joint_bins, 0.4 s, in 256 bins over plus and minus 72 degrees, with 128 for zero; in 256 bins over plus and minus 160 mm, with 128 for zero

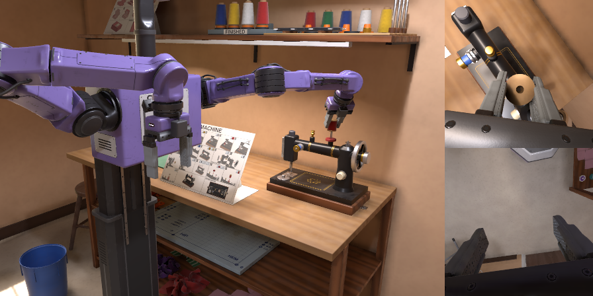R joints 151 58 49 130 -28 -101 89, 368 -211 1154, 0 0 -100, 0 100 0, 94. L joints 104 -8 -81 81 71 -87 -86, 408 621 1115, -38 37 -85, 71 70 -1, 35. Torso joints 828. Base. Camera 976 -767 1445, -60 74 -29, 78 63 1

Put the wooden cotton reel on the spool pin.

128 128 128 128 128 128 128 255 127 128 129 128 128 130 128 68 128 128 128 128
